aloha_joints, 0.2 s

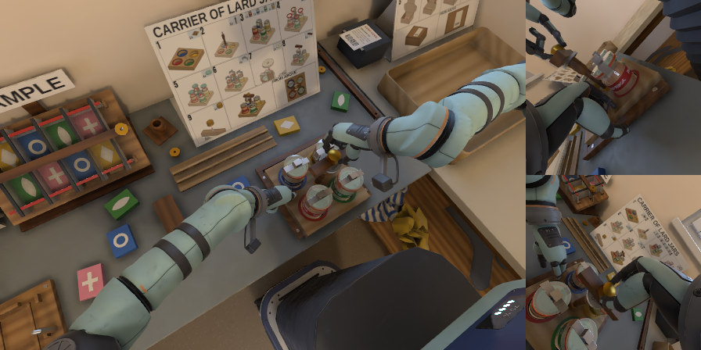R joints 63 48 -62 134 75 -112 115, 395 -76 177, 0 0 -100, 97 23 0, 13, tips 12 22 104, 13 56 105, 6 37 53. L joints 58 49 -80 102 108 -31 -39, 390 35 32, 1 -23 -97, -2 97 -23, 22, tips 13 -15 104, 12 -64 105, 6 -36 62. Torso joints 280. Base. Camera 255 210 656, 33 -25 -91, -51 -86 6
[1.014, 0.851, -1.399, 1.776, 1.877, -0.535, -0.675, 0.28, 0.013, -0.015, 0.104, 0.012, -0.064, 0.105, 0.006, -0.036, 0.062, 1.099, 0.835, -1.074, 2.342, 1.310, -1.955, 2.000, 0.16, 0.012, 0.022, 0.104, 0.013, 0.056, 0.105, 0.006, 0.037, 0.053, 0.280, 0.000, 0.000, 0.000]

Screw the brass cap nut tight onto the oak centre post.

[1.018, 0.842, -1.412, 1.766, 1.861, -0.535, -0.664, 0.26, 0.013, -0.015, 0.105, 0.014, -0.061, 0.105, 0.006, -0.036, 0.062, 1.131, 0.812, -1.101, 2.337, 1.352, -2.048, 2.138, 0.00, 0.013, 0.029, 0.103, 0.014, 0.049, 0.104, 0.006, 0.037, 0.053, 0.280, 0.000, 0.000, 0.000]
